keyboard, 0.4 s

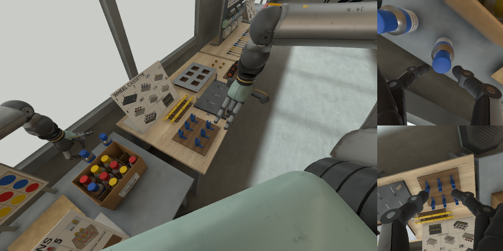R 187 428 404, 0 100 0, -65 0 -76, 37, tips 0 -28 145, 23 102 129, 0 26 147, -23 100 132. L -543 644 334, 1 100 7, 0 7 -100, 37, tips 0 30 144, 23 -101 131, 0 -25 146, -23 -99 133. Base. Camera 804, 0 79 61, 100 0 0

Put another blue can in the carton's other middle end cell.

R> x1 L> f16 z6 thumb 0 2 1 index 0 -1 -1 middle 0 -4 1 ring 0 1 1
